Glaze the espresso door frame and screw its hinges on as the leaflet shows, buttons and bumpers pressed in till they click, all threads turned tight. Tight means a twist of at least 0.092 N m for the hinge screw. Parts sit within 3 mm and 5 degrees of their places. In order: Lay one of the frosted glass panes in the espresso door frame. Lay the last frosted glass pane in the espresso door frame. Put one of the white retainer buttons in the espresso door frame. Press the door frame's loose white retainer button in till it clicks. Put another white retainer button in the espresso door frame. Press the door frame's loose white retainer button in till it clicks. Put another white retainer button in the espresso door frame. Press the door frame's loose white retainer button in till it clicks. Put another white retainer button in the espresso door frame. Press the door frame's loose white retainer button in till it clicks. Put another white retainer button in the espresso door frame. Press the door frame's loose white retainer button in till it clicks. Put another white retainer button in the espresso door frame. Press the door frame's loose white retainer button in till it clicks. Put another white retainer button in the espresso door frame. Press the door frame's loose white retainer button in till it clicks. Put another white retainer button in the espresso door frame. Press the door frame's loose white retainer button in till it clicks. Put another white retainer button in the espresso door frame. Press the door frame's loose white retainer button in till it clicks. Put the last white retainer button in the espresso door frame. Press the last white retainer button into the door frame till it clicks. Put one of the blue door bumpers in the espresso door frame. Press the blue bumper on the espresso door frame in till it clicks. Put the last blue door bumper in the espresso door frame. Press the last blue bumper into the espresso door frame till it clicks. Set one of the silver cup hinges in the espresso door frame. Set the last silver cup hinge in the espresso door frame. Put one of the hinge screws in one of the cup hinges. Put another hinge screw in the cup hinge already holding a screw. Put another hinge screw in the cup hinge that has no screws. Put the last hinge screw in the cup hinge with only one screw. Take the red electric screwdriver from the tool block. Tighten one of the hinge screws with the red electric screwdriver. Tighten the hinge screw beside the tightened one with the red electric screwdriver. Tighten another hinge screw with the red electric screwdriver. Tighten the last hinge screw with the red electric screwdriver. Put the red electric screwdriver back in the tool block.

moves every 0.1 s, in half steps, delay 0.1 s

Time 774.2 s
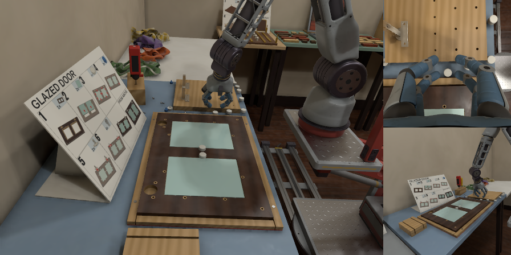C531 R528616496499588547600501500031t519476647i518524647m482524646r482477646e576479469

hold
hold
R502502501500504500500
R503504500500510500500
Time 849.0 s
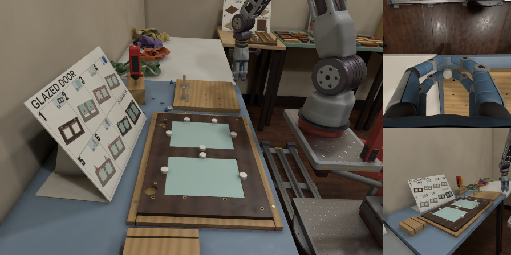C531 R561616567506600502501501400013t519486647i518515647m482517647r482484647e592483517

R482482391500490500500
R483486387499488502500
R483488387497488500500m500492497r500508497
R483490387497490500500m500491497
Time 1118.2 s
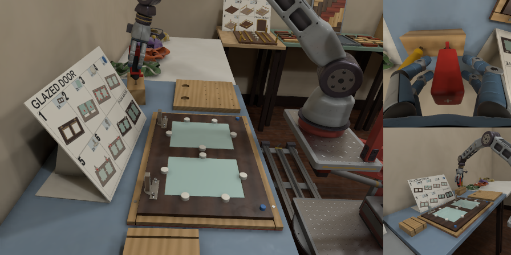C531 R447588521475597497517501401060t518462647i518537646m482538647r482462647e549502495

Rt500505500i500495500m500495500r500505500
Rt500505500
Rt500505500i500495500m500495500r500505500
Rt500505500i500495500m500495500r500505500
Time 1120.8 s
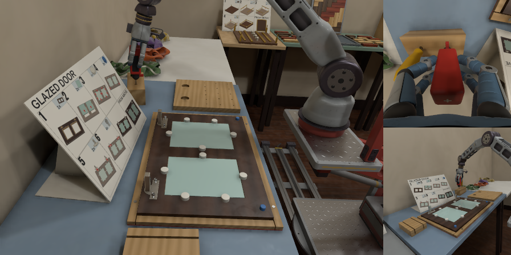C531 R447588521475597497517501401036t519475646i518527646m482526646r482476646e549502495

R500442500t500522492i500468487m500469487r500530488
R499430502
R500418500t500525490i500464484m500465484r500533485
R502418497t499528488i500460481m500461482r500537482
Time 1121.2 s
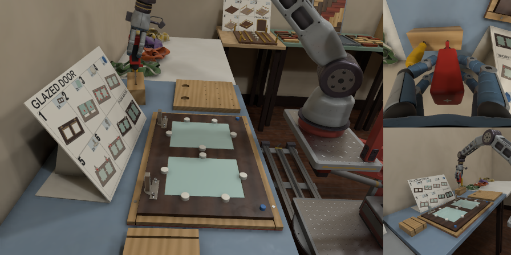C531 R447576521475597497517501401036t519475646i518527646m482526646r482476646e551500495

R516440474t499529487i500459480m500460480r500539481
R533468450
R550494427500500497500
R559504417
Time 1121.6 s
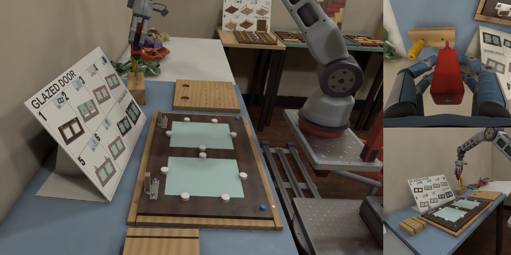C531 R452566514475597497517501401035t518475646i518526646m482526646r482476646e556494492

R564512410
R564512410501500498500
R562514409
R561514411
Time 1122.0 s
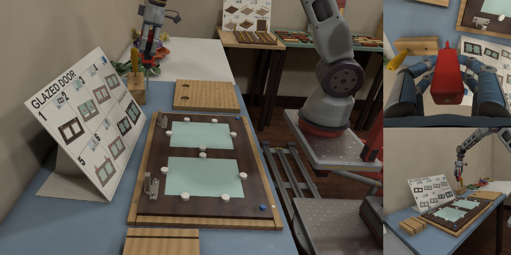C531 R464568496476597497517501401035t518475646i518526646m482526646r482476646e568484483

R563516412
R562520414
R558524419501502498500
R551526428
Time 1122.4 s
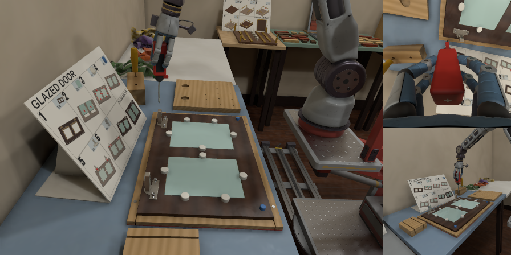C531 R476573478476597497517501401035t518475646i518526646m482526646r482476646e578478475

R534526453500500497500
R515524479
R503516495
hold
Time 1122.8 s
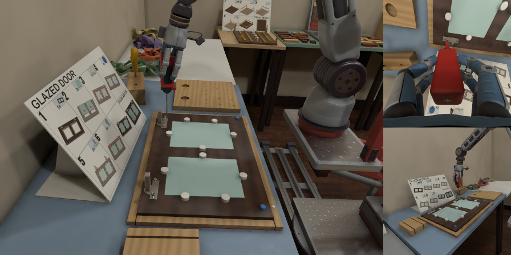C531 R482578469477597498516501401035t518475646i518526646m482526646r482476646e582476471

hold
hold
R494500508
R488504516
R488508516
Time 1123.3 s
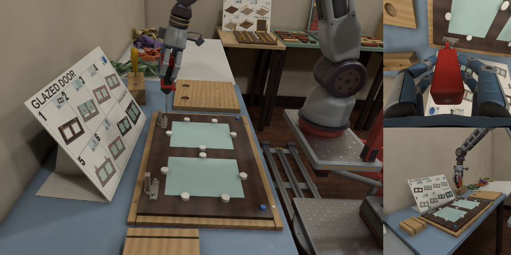C531 R481579470477597498516501401035t518475646i518526646m482526646r482476646e581477471

R493510510
R497510505
R500508503
R502508501
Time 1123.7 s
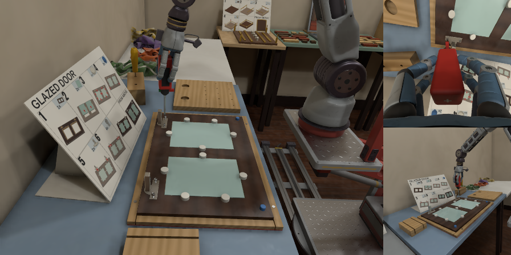C531 R480581472477597497516501401035t518475646i518527646m482526646r482476646e579478472

R500512500501502498500
R500516500
R500518500
R503520500
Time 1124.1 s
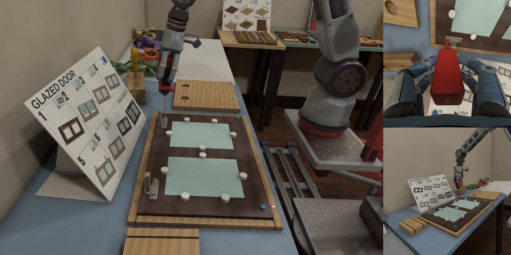C531 R480581472477597498515502401035t518475646i518526646m482526646r482476646e578478472

hold
R501520498498500499500
R500520500
hold
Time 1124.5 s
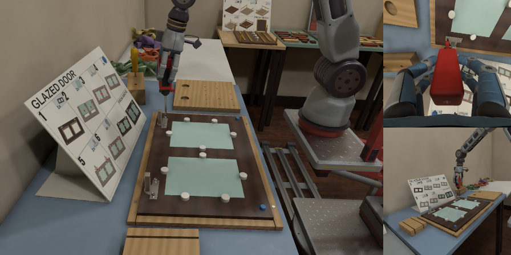C531 R480581472477597498515501401035t518475646i518526646m482526646r482476646e578478472

R502520501
R503520500
R501520498
hold
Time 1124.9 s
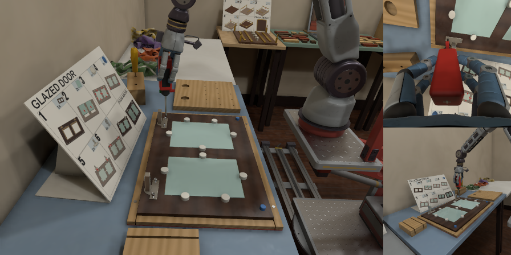C531 R480582472477597498515501401035t518475646i518526646m482526646r482476646e578478472

R500520500
hold
R501520498
hold
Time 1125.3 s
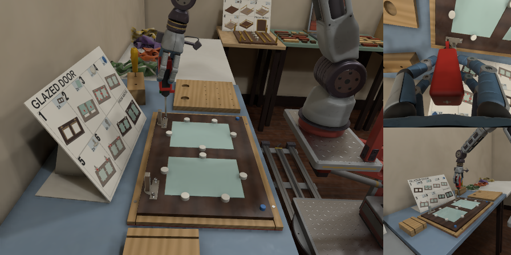C531 R480582472478597498515501401035t518475646i518526646m482526646r482476646e578478472

hold
R500520500
hold
R501518498
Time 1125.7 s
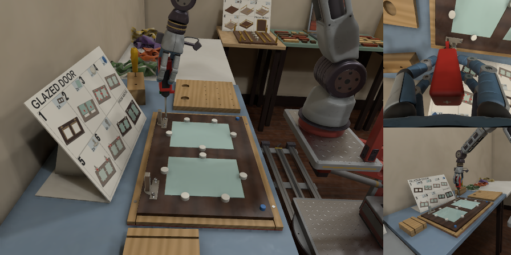C531 R480583472477597498515501401035t518475646i518526645m482526646r482476646e578478472

R502518501
hold
R500518500
R501514498
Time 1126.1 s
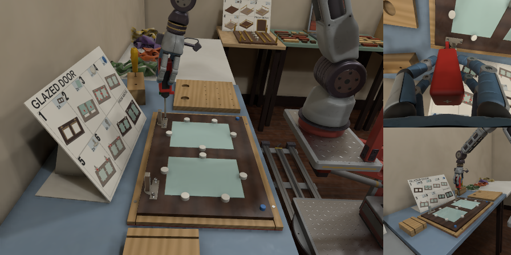C531 R480584472477597498515501401035t518475646i518526646m482526646r482476646e577478472

hold
hold
hold
hold
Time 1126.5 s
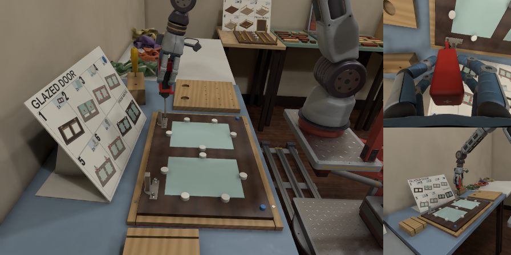C531 R480584472477597498516501401035t518475646i518526646m482526646r482476646e577478472

hold
Rt501530487i500461482r500538481
hold
hold
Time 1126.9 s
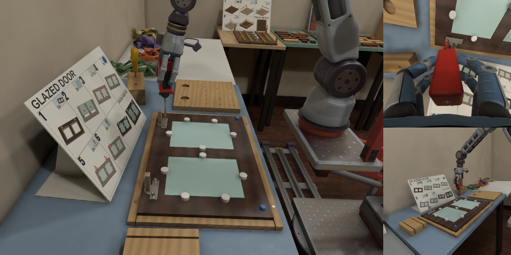C531 R480584472477597498517501402035t518474646i518525645m482526646r482477646e577478472

R500508500498490499500
R500502500498480499500
R500498500500484500500
R500494500
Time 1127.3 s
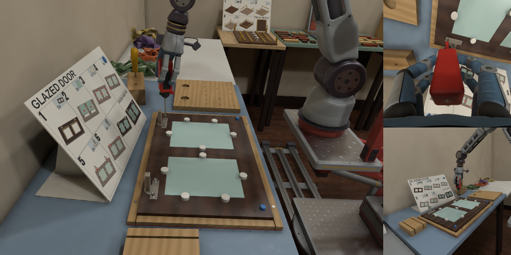C531 R480584472478598495527501404035t519475646i518526646m482525646r482477646e577479473

R500490500
R500484500
R500480500
R500474500
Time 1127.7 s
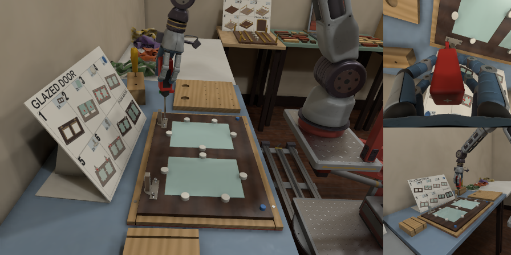C531 R480582472478597495527501404035t519475646i518526646m482525646r482477646e578478473

R500470500
R500466500i500459481m500461481
R500460500
R500454500
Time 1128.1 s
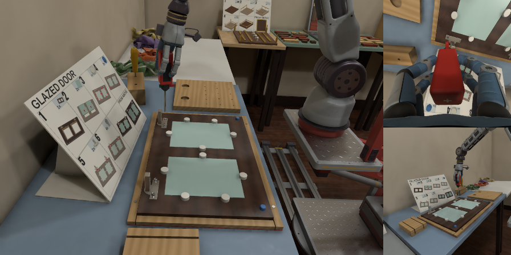C531 R480576472478597495527501404035t519475646i518526646m482525646r482477646e580477473

R501452498
R499454492500502500500
R500470458500512500500
R501494430500520500500
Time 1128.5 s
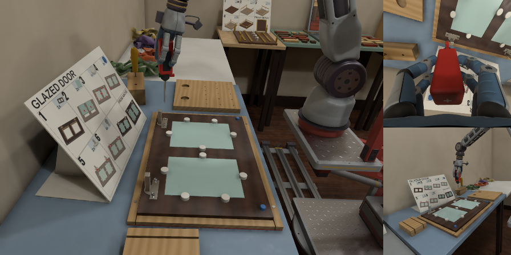C531 R480567471478597496526502403035t519475646i518526646m482525646r482477646e583476472

R502530432500516500500
R500558458500510500500
R501562481
R502544494
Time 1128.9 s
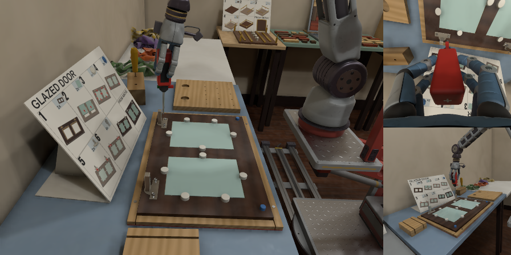C531 R480574459478597498516502401035t519475646i518526646m482525646r482477646e582477468

R502520501
R502506501
hold
hold
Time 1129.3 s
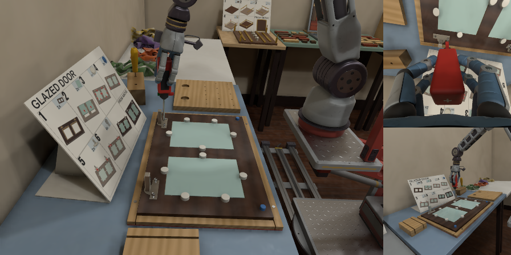C531 R480578459477597498516501401035t519475646i518526646m482525646r482477646e580477468

R500502500498502499500
R497506500
R497510500500502497500
R500508500
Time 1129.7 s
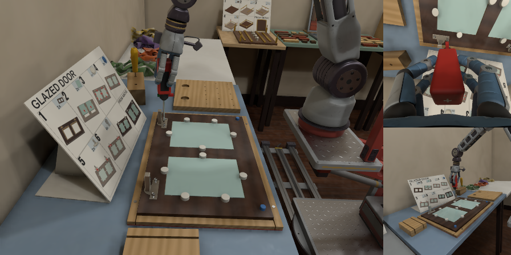C531 R480580459478598497515501401035t519475646i518526646m482525646r482477646e579478468

R500508500
R500508500
R500510500
R502508501
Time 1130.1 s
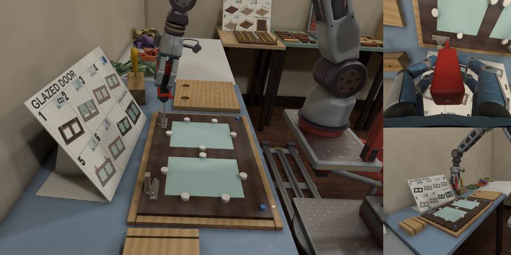C531 R480581459479598498514501401035t519475646i518526646m482525646r482477646e578478468

R502512501
R500516500
R501516498
R501518498
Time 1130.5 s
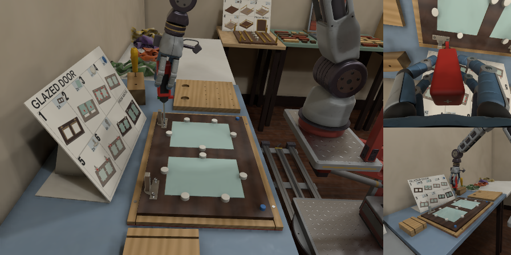C531 R480582459478598498515501401035t519475645i518526646m482525646r482477645e577478468

hold
R502518501
hold
R503518500
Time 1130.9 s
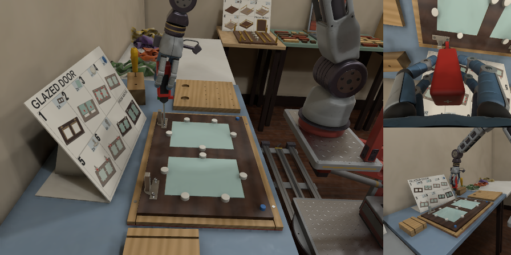C531 R480582459478598498515501401035t519475645i518526646m482525646r482477645e577479468

R503518500t499529488i501459480m501461481r501538481
R503518500
R500518500
R500518500
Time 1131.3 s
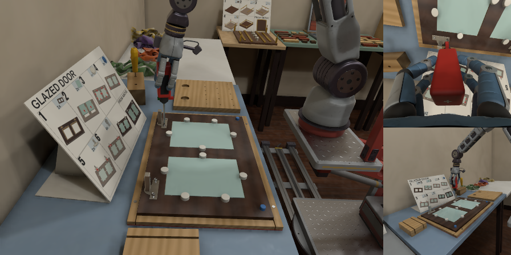C531 R480582459478598498515501401035t518475646i518526646m482525646r482477645e577479468

hold
R503518500
R503518500
hold
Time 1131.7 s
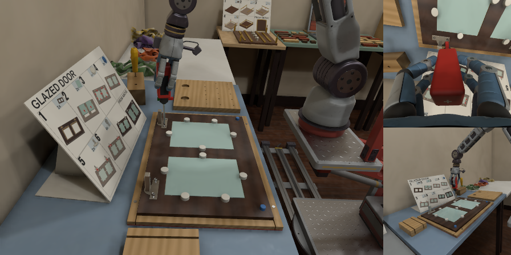C531 R480583459478598498515501401035t518475646i518526646m482525646r482477645e577479468

R502518501
hold
R503518500
hold
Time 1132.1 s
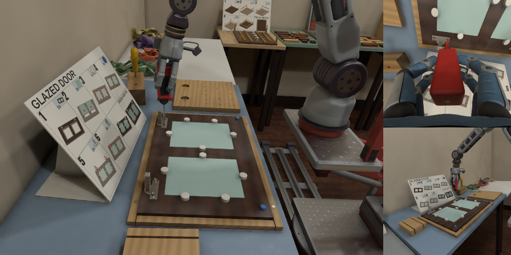C531 R480583459478598498515501401035t518475646i518526646m482525646r482477645e577479468

hold
R500516500
hold
Ri501460481m501460481r501537482
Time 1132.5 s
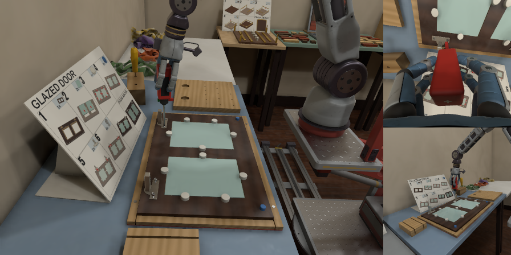C531 R480584459478598498515501401035t518475646i518526645m482526646r482477645e577479468

hold
hold
hold
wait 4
R500510500498494499500
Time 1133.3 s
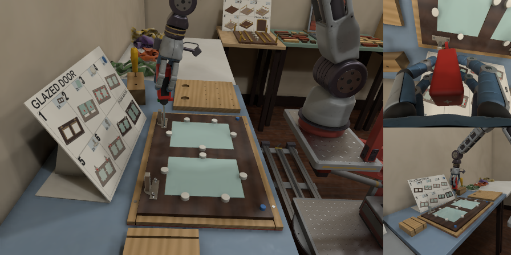C531 R480584459479598497516501401035t517474646i518525645m482526646r482477645e577479468

R500504500498486499500
R500500500500488500500
R503496500
R503490500
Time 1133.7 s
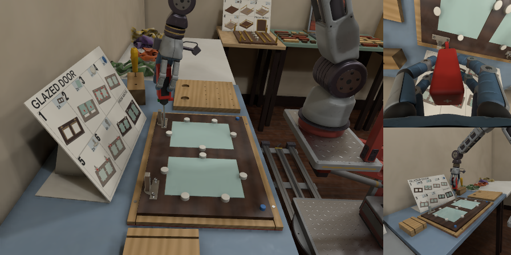C531 R480584459479598496524501403035t518475646i518526646m482525646r482477646e576479468

R500484500
R498474499
R500468493
R501464461499502502500
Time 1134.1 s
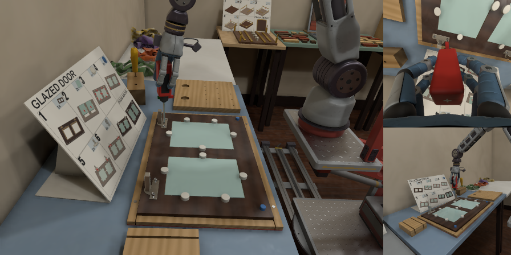C531 R480580459479598496524501403035t518475646i518526646m482525646r482477646e578478468

R499468426
R500474397500504500500
R501482388
R502488384498504499500
